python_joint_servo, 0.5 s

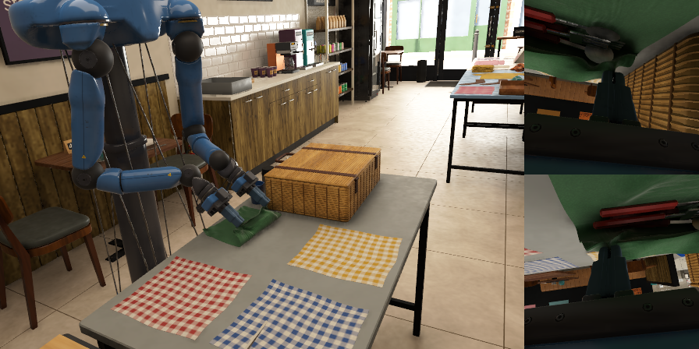R joints -37 -20 109 -33 -50 46, 432 -69 865, 76 5 -65, -7 100 0, 2. L joints -36 -19 109 -38 -54 52, 441 92 868, 77 5 -64, -7 100 0, 2. Torso joints 740. Base. Camera 1115 -1030 1451, -49 80 -34, 87 49 -7
right.servo_j([-0.642, -0.352, 1.908, -0.580, -0.866, 0.799])
right.gripper.move(0.002)
left.servo_j([-0.622, -0.336, 1.903, -0.658, -0.934, 0.915])
left.gripper.move(0.002)
torso.move(0.740)
base.move(0.000, 0.000, 0.000)

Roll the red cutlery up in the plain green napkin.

right.servo_j([-0.687, -0.396, 1.884, -0.715, -0.798, 0.947])
right.gripper.move(0.000)
left.servo_j([-0.664, -0.378, 1.876, -0.778, -0.875, 1.053])
left.gripper.move(0.003)
